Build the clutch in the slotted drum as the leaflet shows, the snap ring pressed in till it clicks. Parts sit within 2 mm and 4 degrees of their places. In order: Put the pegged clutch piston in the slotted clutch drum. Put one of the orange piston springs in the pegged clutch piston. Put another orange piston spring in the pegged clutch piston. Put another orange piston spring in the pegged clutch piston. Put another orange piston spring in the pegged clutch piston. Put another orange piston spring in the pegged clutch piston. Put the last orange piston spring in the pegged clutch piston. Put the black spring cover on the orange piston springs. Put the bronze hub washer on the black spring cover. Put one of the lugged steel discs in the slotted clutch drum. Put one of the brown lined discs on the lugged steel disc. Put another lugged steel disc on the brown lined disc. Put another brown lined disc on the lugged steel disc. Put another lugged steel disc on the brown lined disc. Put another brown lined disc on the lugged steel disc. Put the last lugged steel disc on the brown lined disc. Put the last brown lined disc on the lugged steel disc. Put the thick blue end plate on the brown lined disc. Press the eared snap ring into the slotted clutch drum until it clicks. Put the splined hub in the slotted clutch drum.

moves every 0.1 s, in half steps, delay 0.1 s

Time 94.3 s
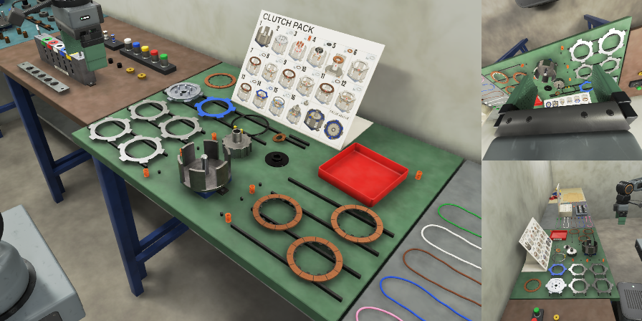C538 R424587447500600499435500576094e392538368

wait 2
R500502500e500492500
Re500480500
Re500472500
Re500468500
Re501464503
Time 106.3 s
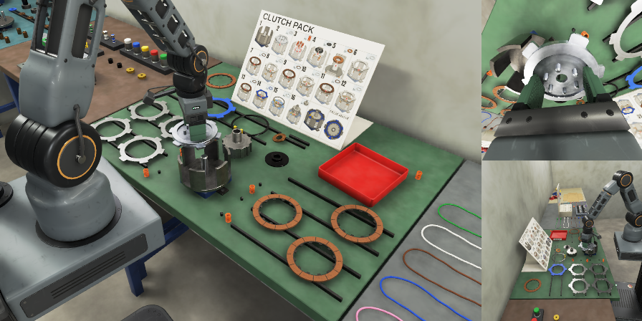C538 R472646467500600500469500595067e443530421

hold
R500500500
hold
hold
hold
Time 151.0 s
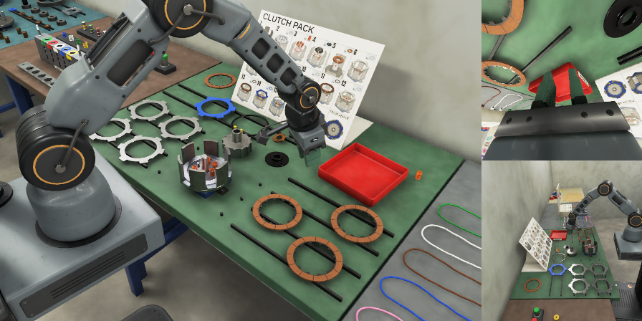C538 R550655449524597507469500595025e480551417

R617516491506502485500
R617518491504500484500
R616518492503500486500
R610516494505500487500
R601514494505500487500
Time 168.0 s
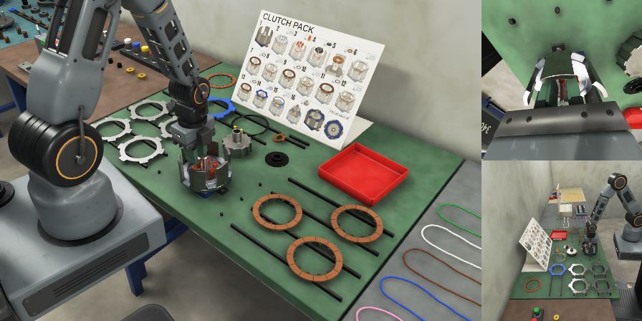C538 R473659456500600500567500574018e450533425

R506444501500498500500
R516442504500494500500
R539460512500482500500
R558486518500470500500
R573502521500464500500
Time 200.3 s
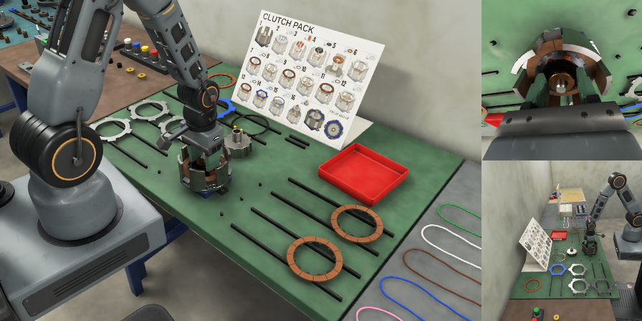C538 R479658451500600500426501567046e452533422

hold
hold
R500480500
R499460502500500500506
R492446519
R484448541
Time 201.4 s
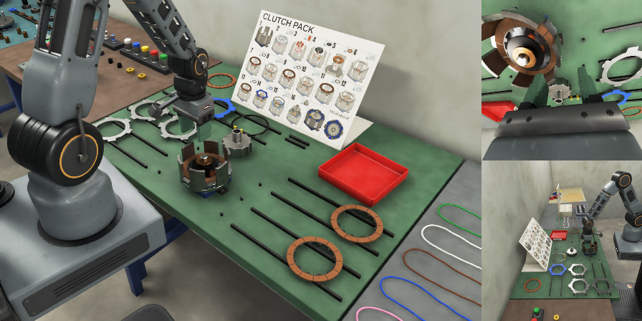C538 R470649472501600499426501567052e444533428

R461532597502500501500
R462538595
R464540594
R464540590502500501500
R469536581
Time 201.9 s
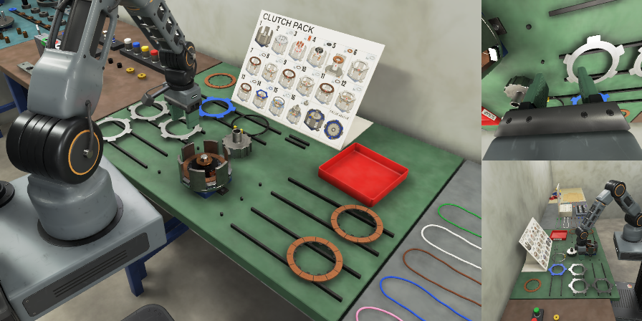C538 R460657498501600499426501567052e442546445

R477526563
R484518541
R491510520502500501500
hold
hold
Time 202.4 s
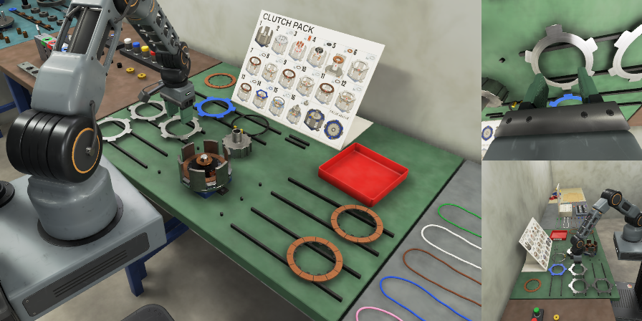C538 R455662510500600500426500567052e440552451

hold
hold
R498518499
R496536498
R496540498
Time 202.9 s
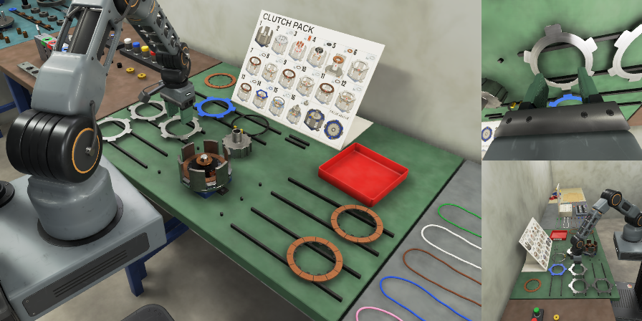C538 R455665509500600500426500567052e441554453

R498532499
R500520500
R500512500500500500519
R500504500
R501502498
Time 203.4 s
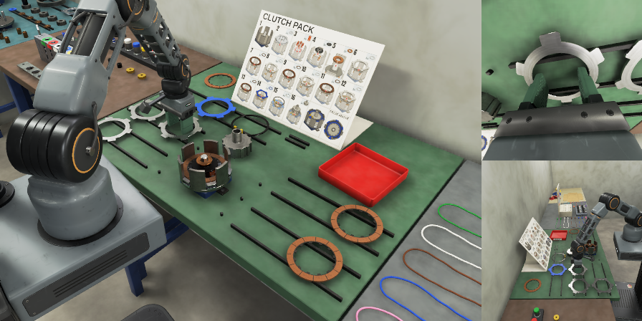C538 R455671509500600500426500567052e441557455

hold
R500502500
hold
hold
hold
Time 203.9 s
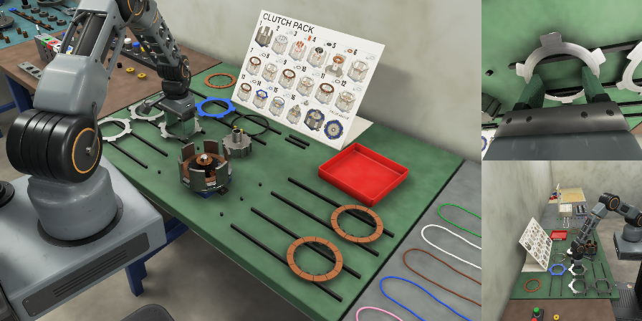C538 R455671509500600500426500567065e441557455

R501482498
R502464492
R512446470
R524444444
R531444426
R534448416
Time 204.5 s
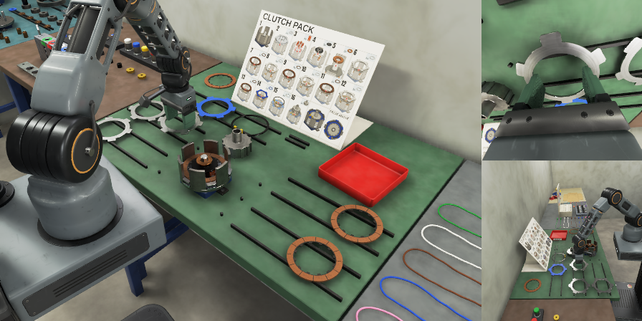C538 R457662503500600500426500567065e441549448

R535450412
R536452413
R538464409
R538478405
R539490403
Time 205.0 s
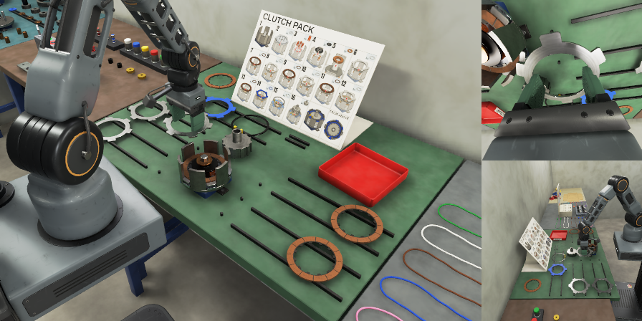C538 R468649478500600501426499567065e444533428

R539496403
R539500407
R534502416
R527504437
R518506459
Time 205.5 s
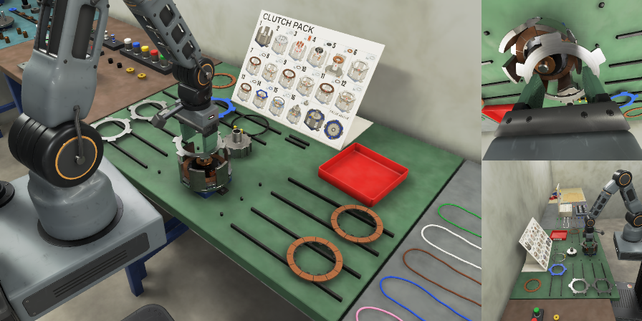C538 R477649455500600501426499567065e447529417

R508504481
R503502495
hold
hold
hold
hold
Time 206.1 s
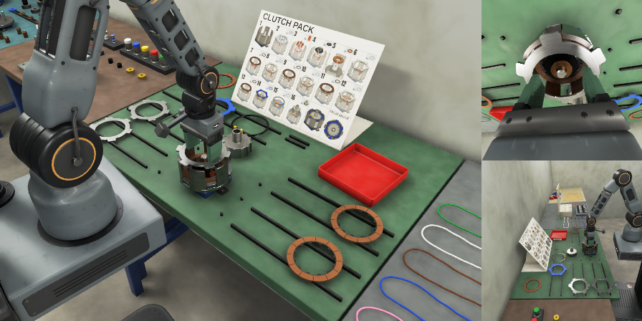C538 R479650451500600500426500567065e447529416

R500502500
R502504501
R502504501
R502506501500502500500
R500508500
R500510500
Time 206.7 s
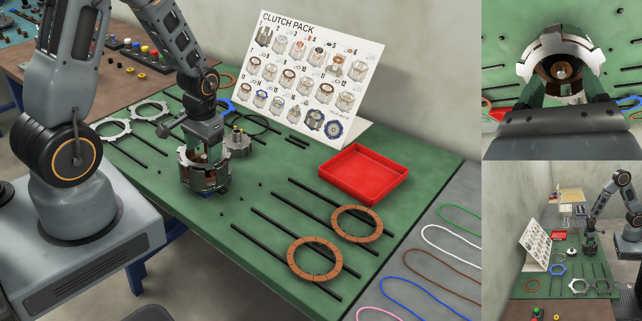C538 R479651451500600500426500568065e449530417

R500510500
R500510500
R500510500
R500510500
R500510500
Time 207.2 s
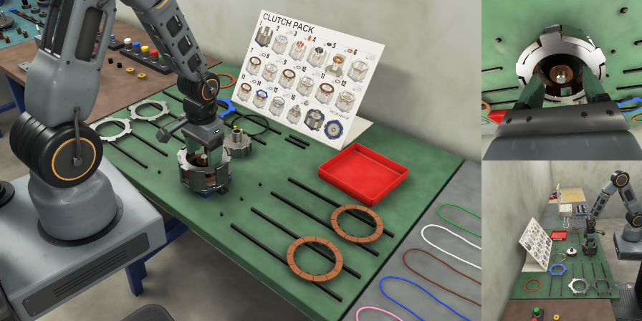C538 R479654451500600500426500568065e450531419

R500510500
R500510500
R500510500
R501510498
R501510498
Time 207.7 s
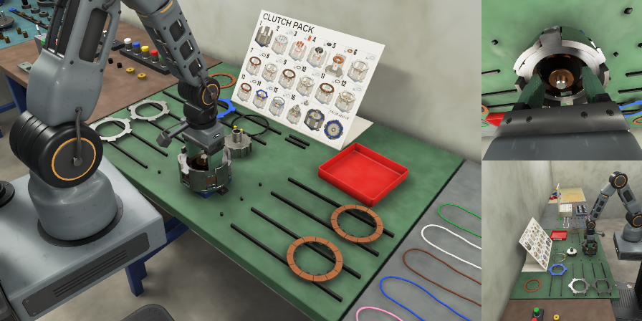C538 R479657451500600500426500568065e452533421

hold
hold
R500498500500500500491
hold
hold
hold
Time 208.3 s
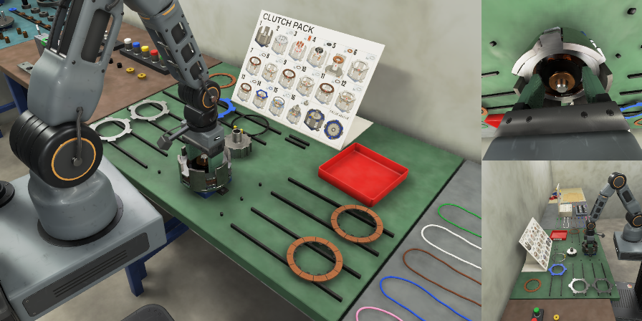C538 R479658451500600500426500568065e453533422

R500500500500500500497
hold
hold
hold
R500480500
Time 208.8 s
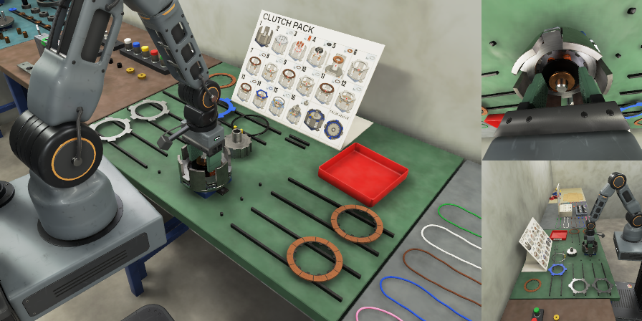C538 R479658451500600500426500568054e453533422

R502458496500500500487
R516446484
R533450465
R556470444
R569494428500498500500
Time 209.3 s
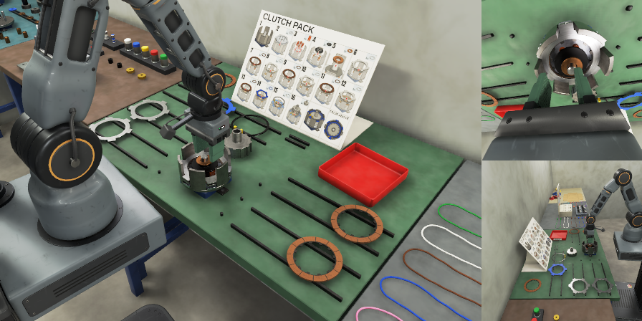C538 R485647445500600501426499568041e449528412

R575510420
R578514420
R578518420498498499500
R575522420
R577524421
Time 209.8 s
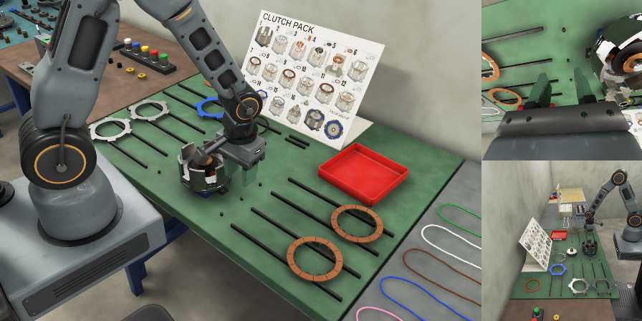C538 R505651424499600501425499566041e460531405

R577524421
R577524421
R577524421498498499500
R577524421
R575526420
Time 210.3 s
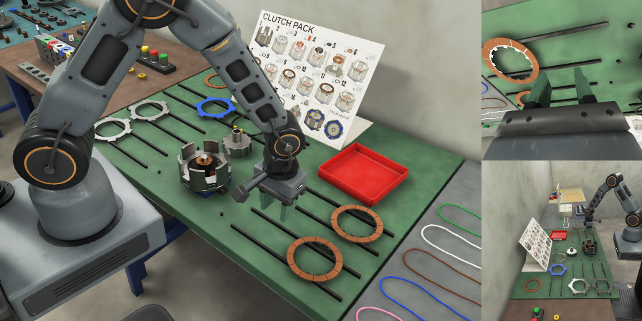C538 R525657403499600501425499566041e474539397

R573524426
R567522432
R551516448
R533512465
R516506484
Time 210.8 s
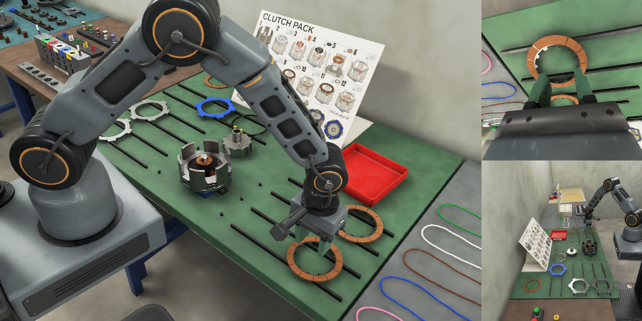C538 R540662388499600500425499566041e484548389

hold
hold
R500500500
R500502500
R498518504
R497536505500498500500
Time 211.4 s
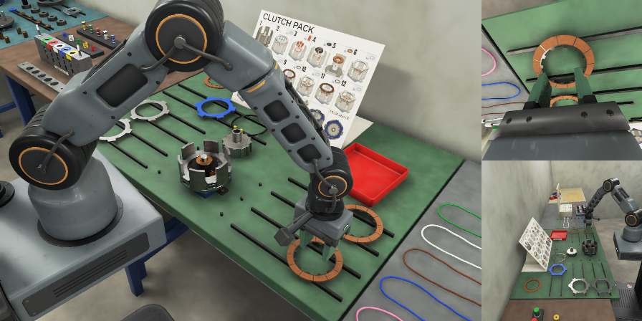C538 R540663387500600500425500566041e485549389

R497540505
R498532504
R499520502
R500512500498500499520
hold
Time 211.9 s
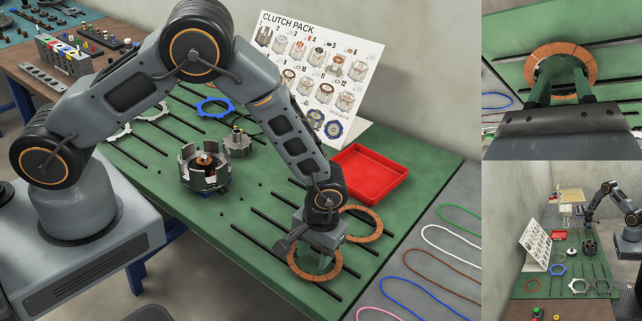C538 R540671388500600500424500565041e488553389

R500502500500500500500
hold
R500502500
hold
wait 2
R499484502
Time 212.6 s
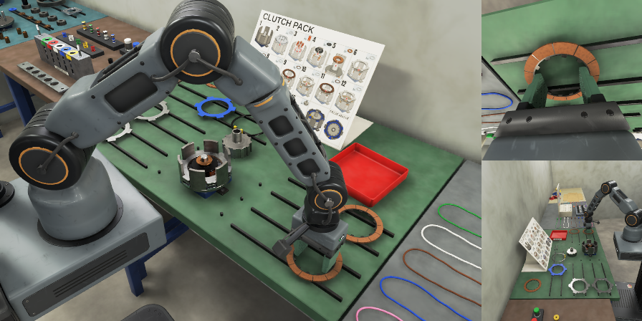C538 R540671388500600500424500565056e488553389

R494464506
R474454527
R450458550
R437464566500502500500
R431468572
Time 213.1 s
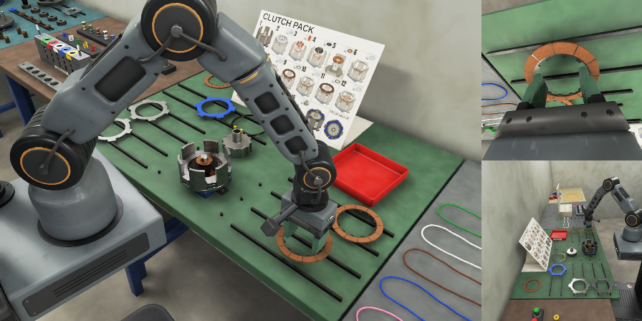C538 R531661397500600500424500565056e480543394

R428470573
R427470574
R427472574
R427472574502502501500
R427472574
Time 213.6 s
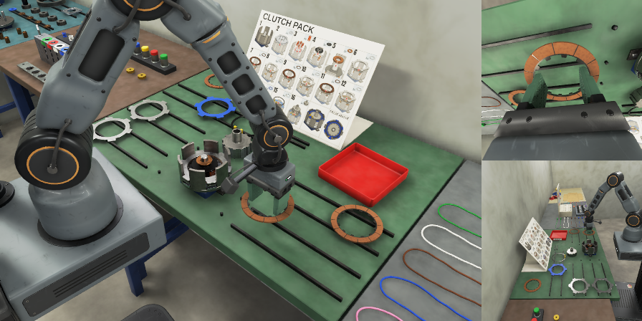C538 R512653416500600500425501566056e466534403

R427472574
R426478576
R426484576
R426492576
R428498577502502501500
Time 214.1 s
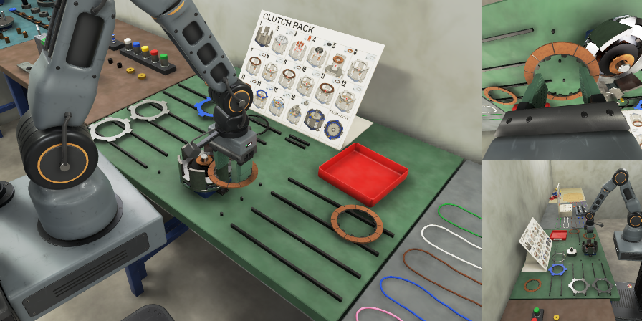C538 R493648436500600500425501566056e453529409

R430502573
R436502567
R453504549
R471506532
R487504516
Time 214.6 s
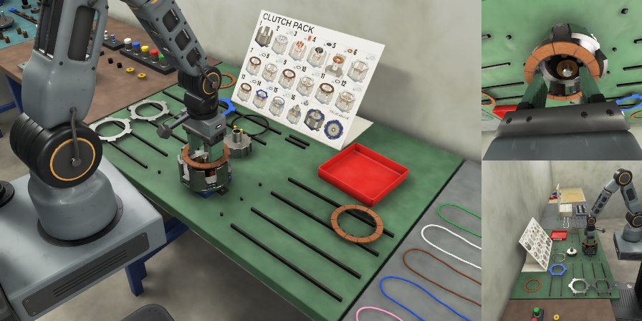C538 R480649450500600500426501567056e448528415

hold
hold
hold
R502502501
R500506500
R500510500
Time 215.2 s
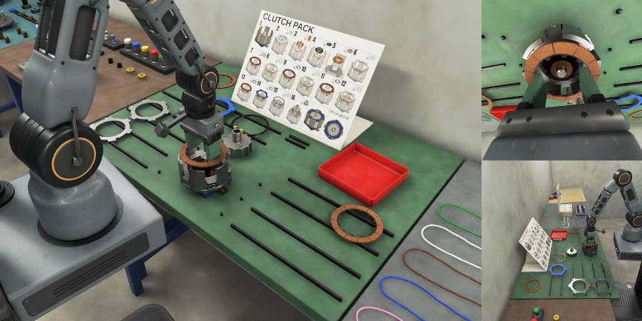C538 R479650451500600500426500567056e448529416

R500512500
R502510501
R500510500
R501512498
R500512500
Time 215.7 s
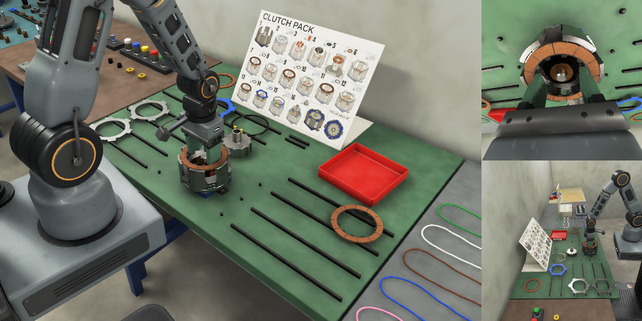C538 R479653451500600500426500567056e450530418

R500510500
R500510500
R500512500
R500512500
R500510500
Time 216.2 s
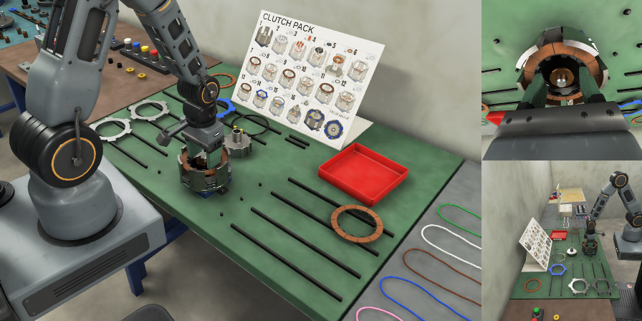C538 R479656451500600500426500567056e451532420

R500510500
R500508500
R500504500
hold
R500500500500500500490
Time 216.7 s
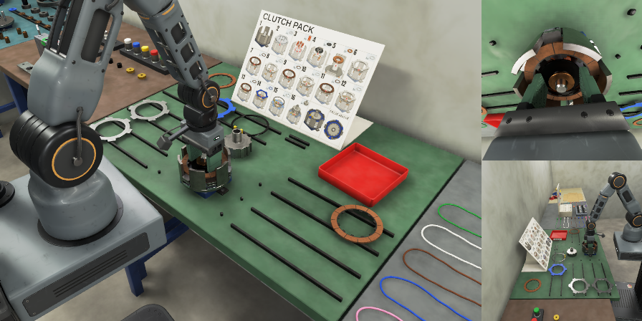C538 R479658451500600500426500567056e452533422

hold
hold
hold
hold
hold
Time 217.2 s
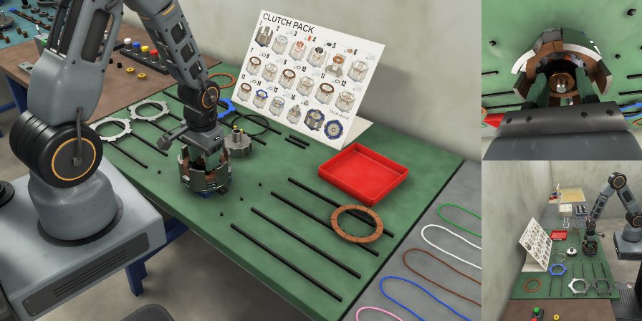C538 R479658451500600500426500567046e452533422

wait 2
R500478500
R496456503500500500506
R478446515
R455452532
R431474551
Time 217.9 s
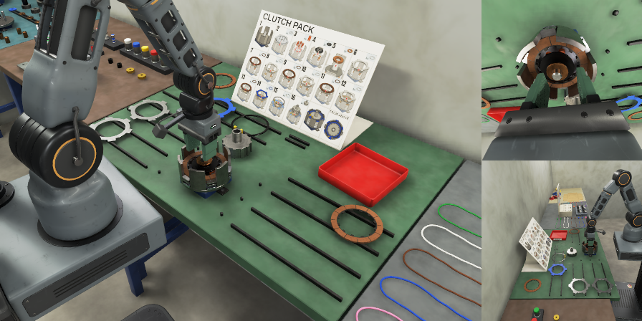C538 R474648455500600500426500567052e445528417

R416496561
R409510566499500502500
R407516570
R407520570
R407522570
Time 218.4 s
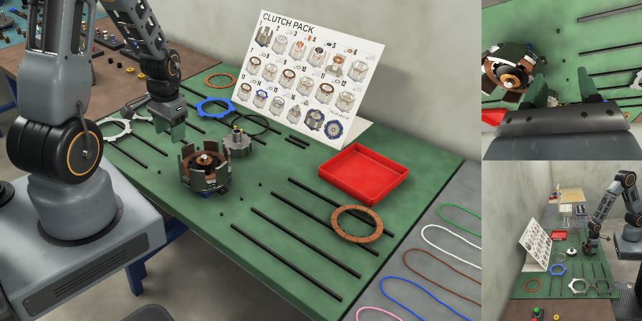C538 R451650472500600499426501567052e436530426

R408524568
R408524568
R408526568
R407526570
R410524569
